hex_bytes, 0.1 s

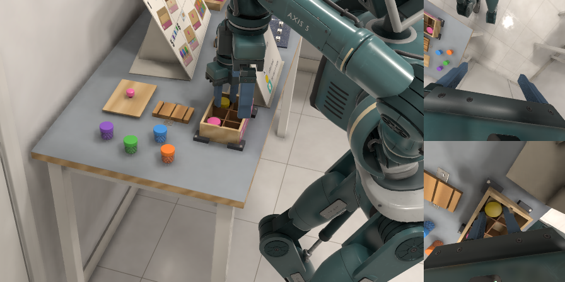R 88 970 1341, -1 100 0, 86 1 51, 38. L 80 584 839, 0 100 0, 5 0 -100, 110. Base. Camera 1024, 3 64 77, 100 -5 0

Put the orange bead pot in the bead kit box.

7D67947538007FF763A88800800800800800800000800800800
